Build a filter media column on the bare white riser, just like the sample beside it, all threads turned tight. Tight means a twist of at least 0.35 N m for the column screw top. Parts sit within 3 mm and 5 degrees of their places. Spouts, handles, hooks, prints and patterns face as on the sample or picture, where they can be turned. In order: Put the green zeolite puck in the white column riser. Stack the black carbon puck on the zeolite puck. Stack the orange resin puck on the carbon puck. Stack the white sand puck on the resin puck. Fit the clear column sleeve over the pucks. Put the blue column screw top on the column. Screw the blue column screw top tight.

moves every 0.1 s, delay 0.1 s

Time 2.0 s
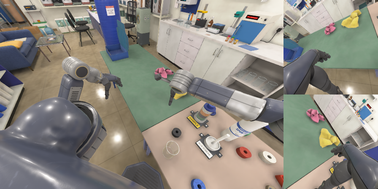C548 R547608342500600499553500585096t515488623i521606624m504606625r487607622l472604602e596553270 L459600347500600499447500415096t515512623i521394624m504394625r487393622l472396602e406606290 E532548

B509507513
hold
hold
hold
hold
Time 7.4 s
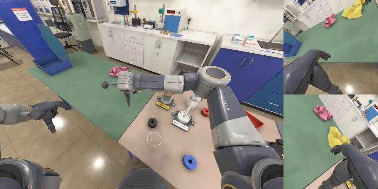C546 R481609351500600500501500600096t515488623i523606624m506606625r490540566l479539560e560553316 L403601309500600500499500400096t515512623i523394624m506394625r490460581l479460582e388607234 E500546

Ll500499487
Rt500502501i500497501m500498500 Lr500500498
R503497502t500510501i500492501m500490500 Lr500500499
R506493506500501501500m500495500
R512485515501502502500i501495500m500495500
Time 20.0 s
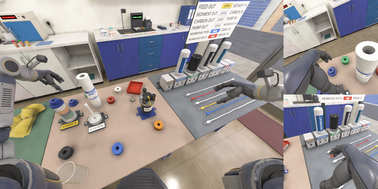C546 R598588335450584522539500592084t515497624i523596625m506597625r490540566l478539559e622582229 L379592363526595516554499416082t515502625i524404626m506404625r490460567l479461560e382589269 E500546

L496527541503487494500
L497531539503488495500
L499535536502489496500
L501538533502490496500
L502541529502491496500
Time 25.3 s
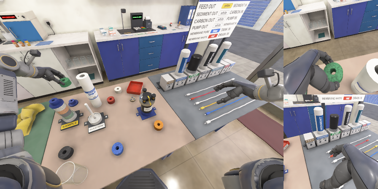C546 R598588334450584522539500592084t515497624i523596625m506597625r490540566l478539559e622582229 L376588366543589514544493410053t515489624i523421625m506421625r490458556l478458551e381585272 E500546

L515488469500519500500
L519492471500519500500
L523496473499519499500
L526500474499519499500
L530504477500519499500
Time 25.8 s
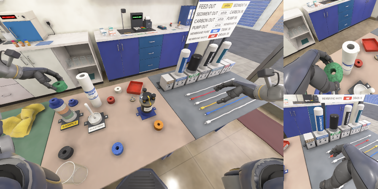C546 R598588334450584522539500592084t515497624i523596625m506597625r490540566l478539559e622582229 L386583349546589497509492401053t515489624i523421625m506421625r490457556l478458551e380587268 E500546

L534508480500518499500e504512496
L538512482500518500500e502510493
L541516484500518500500e502510493
L541519488500516499500e506513498
L537520492499514499500
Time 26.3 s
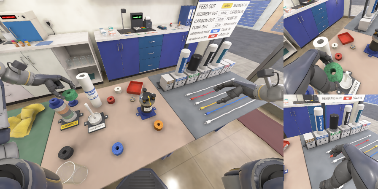C546 R598588335450584522539500592084t515497624i523596625m506597625r490540566l478539559e622582229 L406590339542589482474493404053t515489624i523421625m506421625r490457556l478458551e382594264 E500546

L526517496499509500500
L514512498500504500500
L506505499
hold
hold
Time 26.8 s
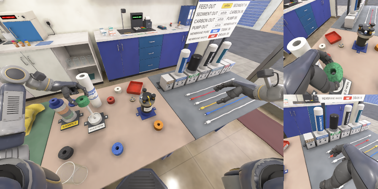C546 R598588334450584522539500592084t515497624i523596625m506597625r490540566l478539559e622582229 L416597337540589477463492407053t515489624i523421625m506421625r490457556l478458551e385598265 E500546

hold
L500503500501501501500
L500507501502501502500
L500510501
L499511500
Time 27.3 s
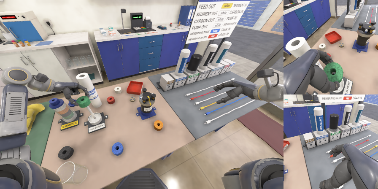C546 R598588334450584522539500592084t515497624i523596625m506597625r490540566l478539559e622582229 L416600337538590478462493408053t515489624i523421625m506421625r490457556l478458551e385599265 E500546

L499516499
L500522499
L500528499e507514490
L500532499e508515489
L500534499e510517490
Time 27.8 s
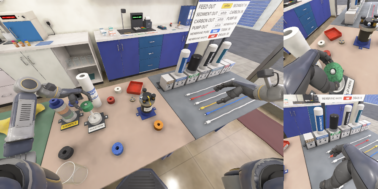C546 R598588334450584522539500592084t515497624i523596625m506597625r490540566l478539559e622582229 L416612338538590478463493408053t515489624i523421625m506421625r490457556l478458551e388605261 E500546

L500533499e511516491
L499533499e511515491
L500533499e511514491
L500532499e511512492
L500529499e510510493
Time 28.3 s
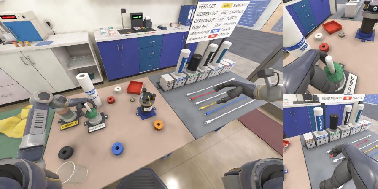C546 R598588335450584522539500592084t515497624i523596625m506597625r490540566l478539559e622582229 L416631338538590478463493408053t515489624i523421625m506421625r490457556l478458551e394614256 E500546

L500521499
L500514499
L499508499
L499504499
L500501499
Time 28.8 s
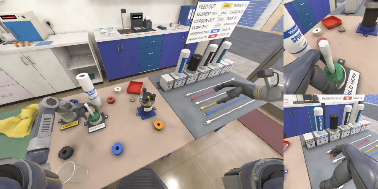C546 R598588335450584522539500592084t515497624i523596625m506597625r490540566l478539559e622582229 L416641338538590478463493408053t515489624i523421625m506421625r490457556l478458551e398618254 E500546

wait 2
L499500499t501481498i499509499m501509498
L499499499t500494500i500503500m500503500
L499498500t500501500i500499500m500499500
L498497500t500502500i500498500m499498500
L496492501t500503500i500497500m500497500
L495486502t500503500i500496500m500496500
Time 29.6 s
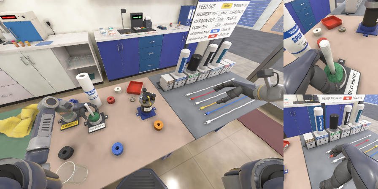C546 R598588335450584522539500592084t515497624i523596625m506597625r490540566l478539559e622582229 L416640338538590478463493408057t514491625i524419625m506419626r490457556l478458551e398617254 E500546

L492480503t500510500i500488500m500488500r500502504l500501501
L488475503t500510500i500487500m500487500r500501503l501502505
L482471495501504499500r500502506l500501504
L477470484501508499500r500500504l500501502
L473475471500512499500m501499500r500500504l500500502e483482495
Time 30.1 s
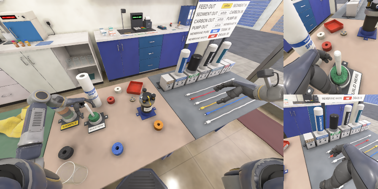C546 R598588334450584522539500592084t515497624i523596625m506597625r490540566l478539559e622582229 L409627338538590477459494409083t514503625i524404625m506404626r490459561l478460555e391610258 E500546

L473482461500516498500r500500502e481481486
L476491454500518497500r500500502e480480476
L480498451500518497500r500500502l500500502e482479470
L484506450500518498500e486480467
L488513450500518498500r500501501e489482466
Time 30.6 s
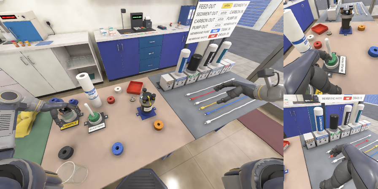C546 R598588334450584522539500592084t515497624i523596625m506597625r490540566l478539559e622582229 L396621317533589467435496424084t514503625i524404625m507404626r490459565l478460557e383601248 E500546

L492519451500517498500r500501501l501500501e492484466
L495523454500515498500e495484468
L499526459500513498500e497484472
L501528466500511498500l500501501e497484478
L501523478500507499500e497486487
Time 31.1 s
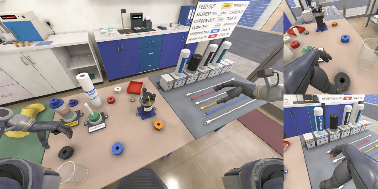C546 R598588335450584522539500592084t515497624i523596625m506597625r490540566l478539559e622582229 L392632291525588459415499447084t514503625i524404625m507404626r490460566l479460559e379592229 E500546

L501515490500503500500e497489495
L500507496e498494499
Le499498500
L500500499
hold
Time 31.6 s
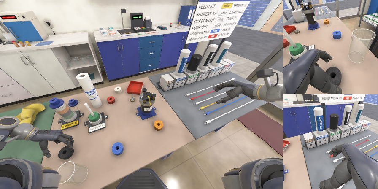C546 R598588335450584522539500592084t515497624i523596625m506597625r490540566l478539559e622582229 L392639285523587457412500453084t514503625i524404625m507404626r490460566l478461560e378587226 E500546

L500501499t501497500i500504500m500503500
L500506500t501496500i500505500m500504500
L501512500t500496500m500504500
L501517499t500499500i500501500m500501500
L501518499t500491500i500505500m500504499r500500498l501499498
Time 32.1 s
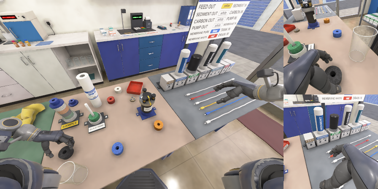C546 R598588335450584522539500592084t515497624i523596625m506597625r490540566l478539559e622582229 L392644285523587457412500453075t515499625i524409625m507408626r490460566l478461560e379590226 E500546

L500514499t500498500i500501500m500501499r500500499l501500500
L500508499t500490500i500505500m500505499r500500498l500500499
L500503499t500503500i500498500m500499501r500500501l500500501
hold
L500500500m500498500
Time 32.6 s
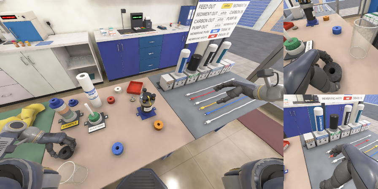C546 R598588335450584522539500592084t515497624i523596625m506597625r490540566l478539559e622582229 L392649285523587457412500453068t515493625i524411626m507410625r490460565l479461559e379592227 E500546

hold
R499500499 Lt500498500i500504500m500504500
R494502498500498500500 L500500499t500490500i500512500m500512500
R487505497500497500500 L500501499i500512500m500512500
R476513495500494499500 L500502499t500491500i500512500m500512500
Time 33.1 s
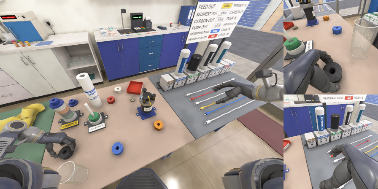C546 R596589334449584521538500593084t515497624i523596625m506597625r490540566l478539559e622582229 L392649285523587457412500453058t515491625i524418626m507417625r490460566l479461560e379592227 E500546

R466521494500491499500 Lt500499500i500501500m500501500
R460526493500490499500 L500496499t500489499i499503500m500503499r500500498l500500498
R456528493500489499500 L500489501t501478498i499506499m499507498r500500497e497493499
R455529493500488499500 L501477509500497500500t501477497i499509499m499510498r500500497l501500497e495489501
R456530492500489499500 L504469518500493500500t502476496i499513498m500514497r500500497e494489505
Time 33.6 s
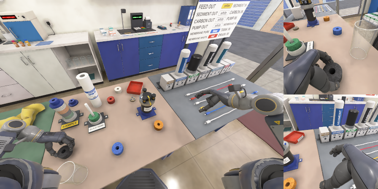C546 R573604331448585510518500598084t515497624i523596625m506597625r490540566l478539559e619592231 L393644288524587458413500451054t515488625i524420626m506420626r490460563l479461557e378589228 E500546

R458530493500489499500 L506465526500490500500i499514498r500500497l501499497e494489508
R458530493500489499500 L508463530500489500500r500500497e494489511
R457530493500489499500 L510463532500488500500i499513498r500500497l500500498e494489512
R457531494500489499500 L511464533500487500500t502475496i499512498r500499497l500500498e494488513
R458532494500489499500 L513465533501487499500e495489513
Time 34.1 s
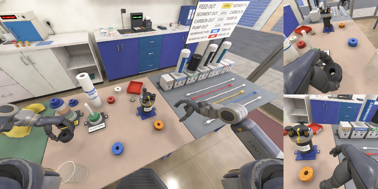C546 R551620328449586500499500600084t515497624i523596625m506597625r490540566l478539559e616599235 L397626303531587463424499435053t515489625i524421625m507421626r490460559l479460554e376584232 E500546

R459532494500490499500 L515466533501487499500r500499498l500499498e495488514
R462530494500490499500 L516466532500487500500
R467528495500491499500 L517467532500487500500
R478522497500495499500 L519468533500486500500r499499499l500499499
R488514497500497500500e492509503 L521470532500486500500e497484516
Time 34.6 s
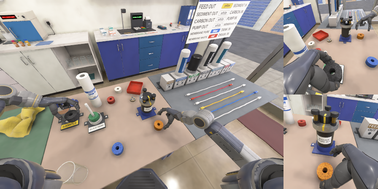C546 R529637325452587490480500598084t515497624i523596625m506597625r490540566l478539559e610608245 L407606324540587473445500417053t515489625i524421625m507421626r490459557l478459552e373576242 E500546

R496506498e495505500 L521473529501487500500e497483515
L520479526501488500500e498486512
L515490518500491500500
L509499509500495500500
R500499499 L504501503
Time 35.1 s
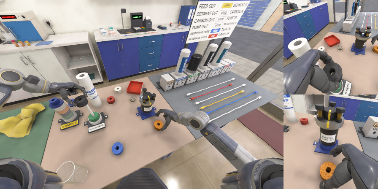C546 R528639324451587489478500598084t515497624i523596625m506597625r490540566l478539559e609609245 L416597337544587481461500408053t515489625i524421625m507421626r490458556l478458551e372569248 E500546

Lr500499499
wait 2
L501499499
hold
R501500500
R501501500 L501500499
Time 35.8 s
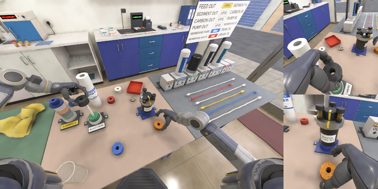C546 R528639324451587489479500598084t515497624i523596625m506597625r490540566l478539559e609609245 L416598337545587481461500408053t515489625i524421625m507421626r490457556l478458551e372570248 E500546

hold
L501499499
hold
hold
R501506498t500505500i500495500m500495500 L502501500501500501500
R501512498 L503504500502500502500
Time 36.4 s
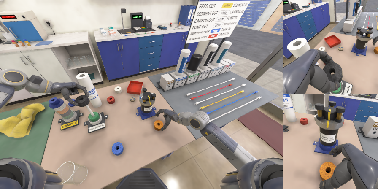C546 R528639325451587489478500598083t515498624i523596625m506596625r490540566l478539559e609609245 L416598337544588481461500408053t515489625i524421625m507421626r490457556l478458551e372570248 E500546

R501516499t500501500i501500500m500499500 L503507499501500502500
R500518499t500507500i500497500m500497500r500500499 L501510499
R500514499t500501500i500500499m501500500r500499500 L501515499
R501508499t500507500i500496500m500496500r500500499 L501520499
R501503499t500498500i500501500m500499500r500500501 L500527499e502511497
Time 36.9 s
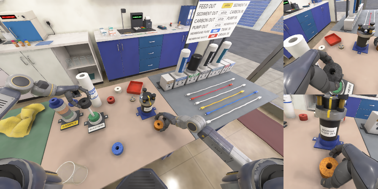C546 R528648324451587489478500598071t515505625i524591625m506591625r490540566l478539559e607611242 L417606338543589482461500408053t515489625i524421625m507421626r490457556l478458551e372574248 E500546

Ri500500501r500501500 L500532499
Ri500501500m500501500r500500501 L501533499
R500500499 L501533499
L500532499501500501500t503475496i498512498e504515498
R500500499501500500500 L501529499e504513499
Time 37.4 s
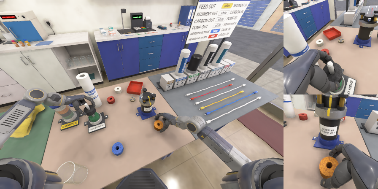C546 R528649324451587489479500598073t515503625i524591625m506591625r490540567l478539559e607611242 L417623338543589482461500408053t515489625i524421625m507421626r490457556l478458551e374582247 E500546

R501499499r500500499 L501521499e504511500
L501514499e503507501
L501508499
L500504499
hold
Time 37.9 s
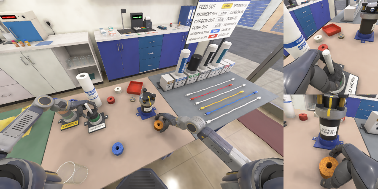C546 R528649325451587490479499598073t515503625i524591625m506591625r490540566l478539559e607611242 L417633338542589483461501408053t516489625i523421625m507421625r490457556l478458551e376588246 E500546

hold
R500501499t500504500i500495500m500496500 Lt501481498i499509499m500510498
Rt500511500i500488500m500488500 L500498499t500494500i500503500m500503500
R500502499t500511500i500488500m500488500 L500497499t500501500i500499500m500499500
R501501499t500511500i500488500m500488500 L499496500t500502500i500498500m500498500
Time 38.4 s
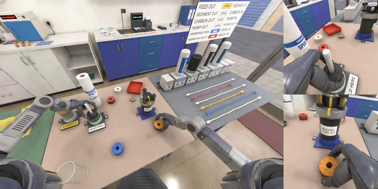C546 R528649325451587490479499598056t515510625i524581625m506581626r490540566l478539559e607611242 L417633338542589483461501408056t516491625i524420626m507420626r490457556l478458551e376587246 E500546

R500494498t500502500i500499500m500499500e498502500 L497492501t500503500i500497500m500497500
R497487496t500512499i499497500m500496499r500500498l501501498 L495487501t500503500i500496500m500496500
R485482488500499500500t501522497i499493499m500493497r500500497 L492480502t500511500i500488500m500488500r500500503l500502504
R473479480500498500500t502524496i499490498m500490497r500500497l501501497 L489475501i500487500m500487500r500501503l500501503
R463478476500497500500t502524496i499487498m500486497r500500497e486514512 L484469492500501500500t499506500r500502507l501502506e494483496
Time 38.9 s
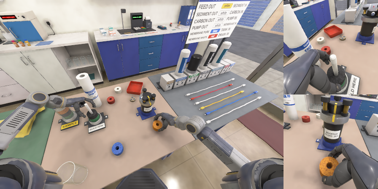C546 R523644321452587489478500597053t515512624i524580625m506581625r490540564l479540557e606612242 L414626339542589483461501408074t516499625i524410626m507410626r490458557l478460553e375585247 E500546

R457478477500497500500r500500497l500500498e479519518 L480466481500502500500r500501503l501501504e494481488
R455478479500497500500r500500497l500500498e474520526 L478465473500504500500r500500502l500500503e496483482
R454479481500496500500r500500497l500500498e469519532 L476467468500505500500r500500502l500500502e497485480
R456480485500496500500e464518534 L474471467500505500500e498487480
R457481489500497500500r500501497l500501498e459516533 L474475469500505500500r500500502e499489482
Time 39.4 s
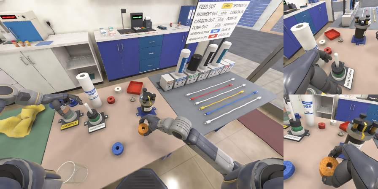C546 R499632310453587486471500596053t515512624i524580625m507580625r490540559l479540554e595621254 L401608327541589481456501410083t515502625i524405626m507404626r490459563l478461558e373576239 E500546

R459482492500497500500e467503544 L475479471500504500500r500500502l501500501e500490486
R459483494500496500500e479486558 L475483474499504500500e500491489
R457481497500496501500t502524496r499501499l500501499e475479560 L478486478499504500500e500492493
R454479500500496501500 L484490484500503500500r500501501
R452479503500496501500 L490495490500502500500
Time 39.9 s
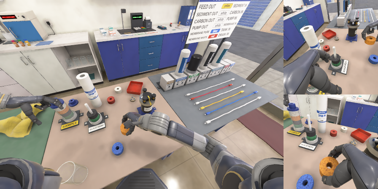C546 R475622308454587483466501594053t516512624i524580625m507580625r490541557l478541552e578620281 L388598313539589478449501414083t515502625i524405626m507404626r490459565l479461560e373570231 E500546

R450479506500496501500r500502499 L496498495
R451479510501496500500
R453479514501496500500e458474526
R455480517500496501500e460475519
R456481520500495501500e463473516
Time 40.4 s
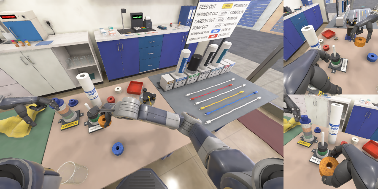C546 R446609315456587479458501591053t516512624i524580625m507580625r490543556l478542551e550602305 L386598311539589477448501414083t515502625i524405626m507404626r490460566l479461560e373570230 E500546

R457481525501496501500e464472512
R459482529501496501500e464473508
R463485531501496500500
R467487532501497500500
R474490529501498501500
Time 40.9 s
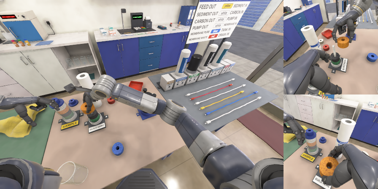C546 R423600331458587475451501587053t516512624i524580625m507580625r490543556l478542551e531586309 L386598311539589477448501414083t515502625i524405626m507404626r490460566l479461560e373570230 E500546

R484495521501499501500
R493499513
R499500506
hold
hold
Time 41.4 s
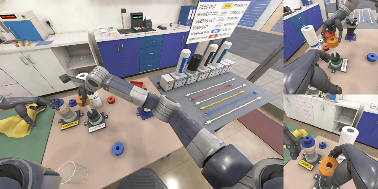C546 R418599337457587475451500587053t516512624i524580625m507580625r490543556l478542551e525582309 L386598311539589477448501414083t515502625i524405626m507404626r490460566l479461560e373570230 E500546

L501499499
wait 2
R501502498501500499500
R502504497502500498500
R502507497
R501509499501500499500
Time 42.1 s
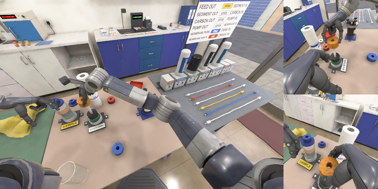C546 R418601337459588477451500587053t516512624i524580625m507580625r490543556l478542551e526583309 L386598311539589477448501414083t515502625i524405626m507404626r490460566l479461560e373570230 E500546

R501513499
R501518499
R502525499
R502531499e501517494
R501531499e501517493
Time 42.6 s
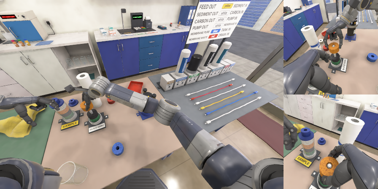C546 R418613337459589477451500587053t516512624i524580625m507580625r490543556l478542551e527589307 L386598311539589477448501414083t515502625i524405626m507404626r490460566l479461560e373570230 E500546

R501529498e501514494
R501523499e500510495
R502515499
R501508498
R501505499
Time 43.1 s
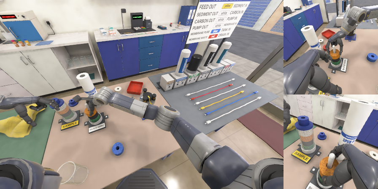C546 R418625337459588477451500587053t516512624i524580625m507580625r490543556l478542551e528594305 L386598311539589477448501414083t515502625i524405626m507404626r490460566l479461560e373570230 E500546

hold
R502501499t500524496
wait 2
R502500499t500521497i499489499m499489498
Rt500509499i499496499m500495499
R502499500t500499500i500501500m500501500
R502497500t500498500i500502500m500502500
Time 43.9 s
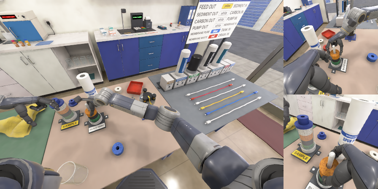C546 R418625337459588477450500587055t516511624i524580625m506581625r490543556l478542551e528594305 L386598311539589477448501414083t515502625i524405626m507404626r490460566l479461560e373570231 E500546

R504492501t500498500i500503500m500503500
R507487502t500497500i500504500m500504500
R510481503t500491500i500511500m500510500r500498504l501498502
R513477502500499500500t499488500i500513500m500512500r500499503l501498503 L503499499
R521480494501498499500t499492500r500498506l500498506 L507498500500499500500
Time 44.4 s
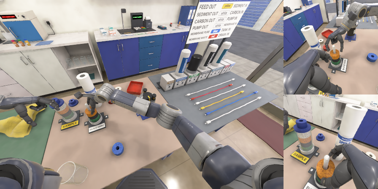C546 R422618339460589477450500587076t516501625i524593625m506592625r490542559l479540553e531592307 L386598311539589477448501414083t515502625i524405626m507404626r490460566l479461560e373570230 E500546

R530485484501496498500i499503500r500500504 L514498502500497501500
R536492473501495498500r500500504e529513500 L526498505500494501500e501501494
R538497466502494498500r500500502l501500502e530518497 L537500509500491501500e502501493
R537501462502493497500r500500502l501500502e529516495 L544503514500489501500e501501496
R536503461502493496500e527514494 L546505518500488501500e500500501
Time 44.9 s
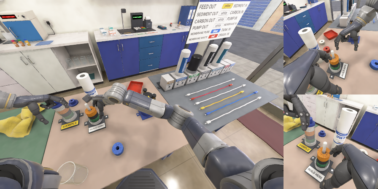C546 R440614325465591477442498582083t515498625i523596625m506596625r490541564l479539559e547598307 L402598316540590482460499408083t515502625i524405626m507404626r490460566l479461560e374570228 E500546

R534503460502493497500r500499501e525514493 L545507522500487501500e499497507
R533504460501493497500r500499501e523513492 L544509525500486501500e497494513
R530504462501494497500e520511491 L542510527501486502500e496490520
R526503465501494497500e516509492 L540511530501486502500e496485528
R518502474501496498500r500500501 L537512533500485502500
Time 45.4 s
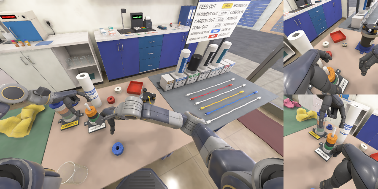C546 R457616304472593477433499574083t515498625i523596625m506596625r490540565l479539559e559605302 L425603331541591492485498401083t515502625i524405626m507404626r490460566l479461560e372565237 E500546

R511501484500497498500 L534513535500484502500
R505500493 L531514538501484502500
R502500497 L528515540501485502500
R501500498500500500500 L524516542500485502500
L520517544500484502500e517502556
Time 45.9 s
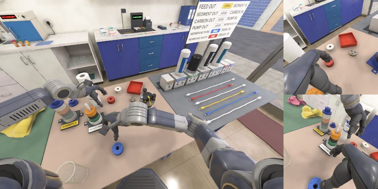C546 R460616300475594476431500573083t515498625i523596625m506596625r490540566l479539560e561606301 L442612353539592503513497401083t515502625i524405626m507404626r490460566l479461560e375558264 E500546

L516518545501484502500e521507553
R501500499 L513519545501485502500e524511549
Re499502502 L509519546500485502500e527513545
L506519547500485502500e530513542
L502519547500486502500e531513537
